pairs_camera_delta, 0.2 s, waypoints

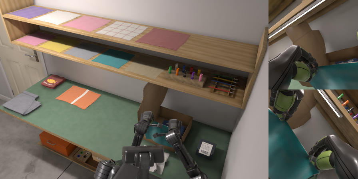R 253 253 1469, 26 43 86, 5 -90 44, 0, tips 17 47 121, 22 58 125, 4 57 124, -13 54 121, -28 56 109. L 118 209 1524, 27 43 86, -7 90 -43, 0, tips 15 -43 122, 22 -56 126, 3 -54 125, -12 -50 122, -27 -52 110. Base. Camera 1384, 0 -82 -58

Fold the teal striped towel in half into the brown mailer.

R: position x=+1 y=+0 z=+1 rotation rx=-0.1 ry=-0.1 rz=+0.1 thumb thumb_x=+0 thumb_y=+11 thumb_z=-5 index index_x=-1 index_y=-10 index_z=-4 middle middle_x=+0 middle_y=-1 middle_z=-1 ring ring_x=+0 ring_y=+0 ring_z=+0 | L: position x=+1 y=+0 z=+1 rotation rx=-0.1 ry=+0.0 rz=+0.0 thumb thumb_x=+2 thumb_y=-14 thumb_z=-6 index index_x=-2 index_y=+12 index_z=-5 middle middle_x=+1 middle_y=+3 middle_z=-1 ring ring_x=+0 ring_y=+0 ring_z=+0 little little_x=+0 little_y=+0 little_z=+0 | base forward=+44 left=-1 turn_left=-0.6
